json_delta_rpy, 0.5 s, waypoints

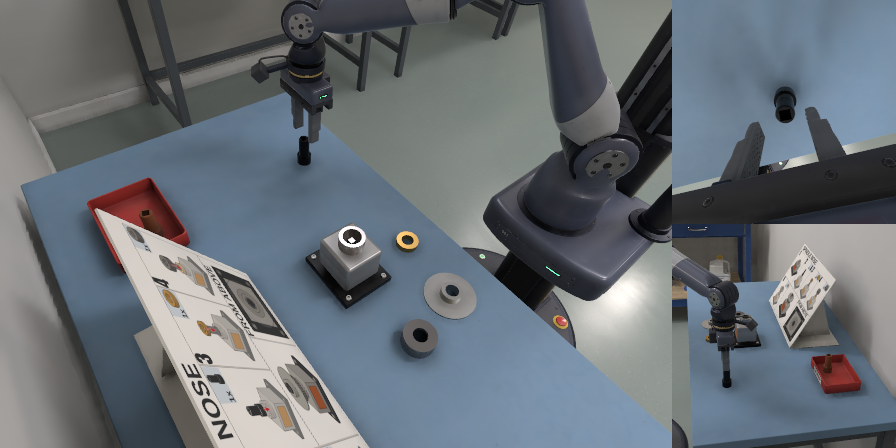R 434 -404 88, 0 0 -100, -4 -100 0, 45. Camera 837 156 612, -43 -48 -76, -78 62 6

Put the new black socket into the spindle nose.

{"arm": {"position": {"x": 2.9, "y": -2.7, "z": -45.2}}}
